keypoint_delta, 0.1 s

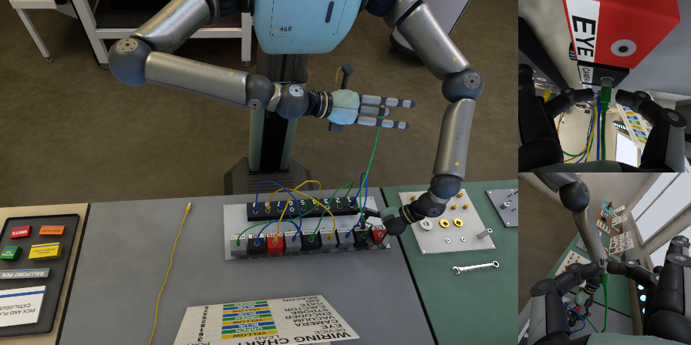R 325 525 545, 98 17 9, 18 -63 -75, 6, tips 0 -14 128, 23 88 141, 0 9 130, -23 78 145. L 402 978 427, -65 76 -9, 19 5 -98, 25, tips 0 22 128, 23 -93 137, 0 -21 130, -23 -91 138. Base. Camera 1049, 4 83 56, 100 -5 0

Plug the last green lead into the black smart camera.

R500500500501497496499504504t500515490i500502499m500475481r500500500 L501500500498499505500500497t500500500i500491493m500499500r500490493 B500500500
